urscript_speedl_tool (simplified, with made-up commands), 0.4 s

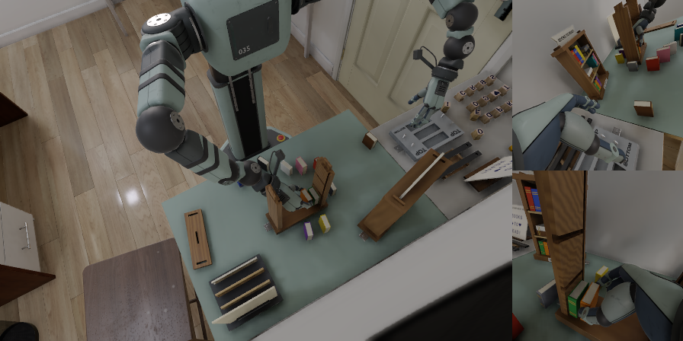R 77 817 326, 59 74 31, 47 0 -88, 24, tips 13 13 104, 13 62 105, 5 38 53, -8 36 47. L 418 751 565, -30 95 3, 13 1 99, 75, tips 13 5 105, 20 -83 105, 5 -84 105, -8 -34 55. Base. Camera 891, -8 89 46, 100 9 0

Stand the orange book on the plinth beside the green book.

right: speedl(in_tool([0.001, 0.003, 0.006, 0.00, -0.02, 0.03]), a=5)
right: rq_move(227)
right: set_thumb([0.000, 0.000, 0.000])
right: set_index([0.000, 0.000, 0.000])
right: set_middle([0.000, 0.000, 0.000])
right: set_ring([0.000, 0.000, 0.000])
left: speedl(in_tool([0.000, 0.000, 0.000, 0.00, 0.00, 0.00]), a=5)
left: rq_move(16)
left: set_thumb([0.000, 0.000, 0.000])
left: set_index([0.000, 0.000, 0.000])
left: set_middle([0.000, 0.000, 0.000])
left: set_ring([0.000, 0.000, 0.000])
set_base([0.000, 0.000, 0.000])
